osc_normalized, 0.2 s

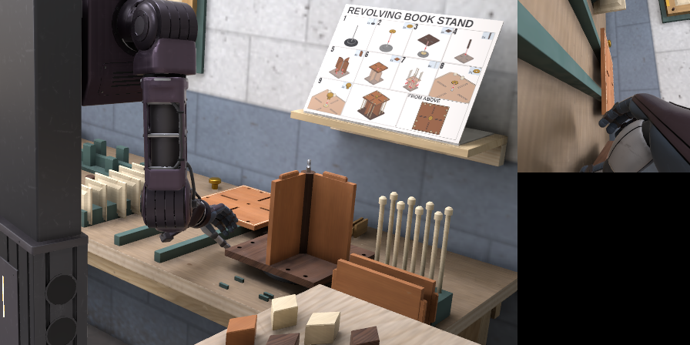R 379 18 50, 63 -28 -72, 59 78 22, 50, tips 13 8 104, 18 70 106, 3 71 105, -11 71 102, -23 73 92. Base. Camera -686 -1316 696, 63 73 -27, 77 -64 6

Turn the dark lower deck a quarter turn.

[0.001, -0.016, -0.002, 0.000, 0.000, 0.000, -0.24, 0.000, 0.000, 0.000, 0.000, 0.000, 0.000, 0.000, 0.000, 0.000, 0.000, 0.000, 0.000, 0.000, 0.000, 0.000, 0.000, 0.000, 0.000]
